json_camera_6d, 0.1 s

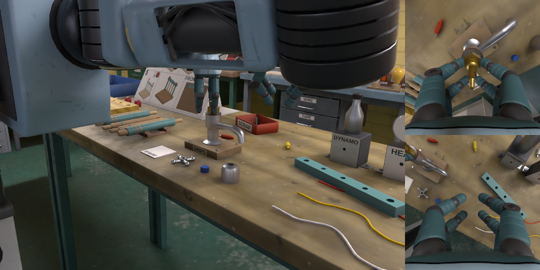R 153 -80 682, 12 75 65, 95 10 -29, 19, tips 18 -18 131, 19 18 131, -19 18 131, -19 -18 131. L 9 -72 885, -1 95 30, 8 30 -95, 22, tips 19 19 132, 19 -19 132, -19 -12 130, -19 12 129. Base. Camera 1174, 1 -95 -30
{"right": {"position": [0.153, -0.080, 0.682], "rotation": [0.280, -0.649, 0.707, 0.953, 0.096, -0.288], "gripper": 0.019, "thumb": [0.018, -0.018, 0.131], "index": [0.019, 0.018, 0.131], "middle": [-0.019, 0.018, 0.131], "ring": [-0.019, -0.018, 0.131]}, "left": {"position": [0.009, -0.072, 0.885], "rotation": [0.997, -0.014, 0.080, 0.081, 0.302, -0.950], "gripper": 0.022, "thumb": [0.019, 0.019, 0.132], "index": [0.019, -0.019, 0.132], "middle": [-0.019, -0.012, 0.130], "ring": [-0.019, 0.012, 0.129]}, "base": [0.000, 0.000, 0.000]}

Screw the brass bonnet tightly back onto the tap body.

{"right": {"position": [0.153, -0.080, 0.683], "rotation": [0.279, -0.649, 0.708, 0.953, 0.096, -0.288], "gripper": 0.020, "thumb": [0.018, -0.018, 0.131], "index": [0.019, 0.018, 0.131], "middle": [-0.019, 0.019, 0.131], "ring": [-0.019, -0.019, 0.131]}, "left": {"position": [0.009, -0.073, 0.886], "rotation": [0.998, -0.009, 0.059, 0.059, 0.299, -0.952], "gripper": 0.005, "thumb": [0.019, -0.009, 0.115], "index": [0.019, 0.022, 0.103], "middle": [-0.019, 0.020, 0.106], "ring": [-0.019, -0.020, 0.106]}, "base": [0.000, 0.000, 0.000]}
